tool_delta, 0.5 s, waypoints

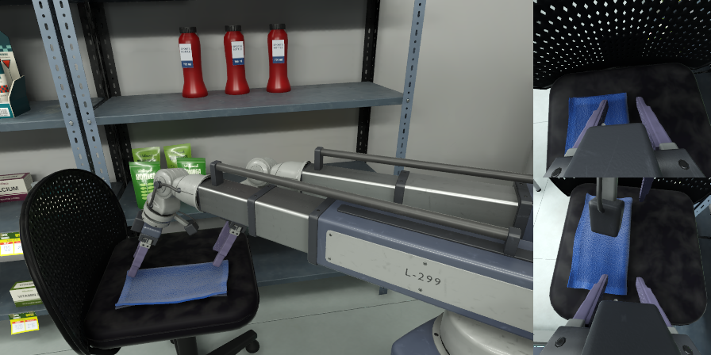R -135 511 713, -49 87 -6, -12 0 99, 52. L -327 511 687, -49 87 3, -10 -9 99, 52. Camera 1028, -1 40 92, 100 3 0

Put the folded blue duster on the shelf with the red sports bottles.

R490498519500474500500 L490497519507475501500
